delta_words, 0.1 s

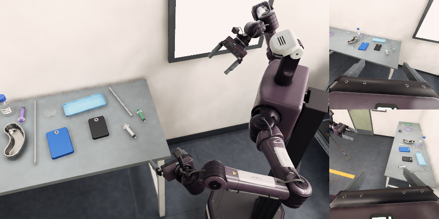R 239 929 1136, -70 60 -38, -53 -8 85, 110. L -1 1041 706, -44 45 78, 87 2 49, 110. Base. Camera 1495, 0 74 68, 100 1 0

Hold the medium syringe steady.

R left 2 L left 1 B545518533
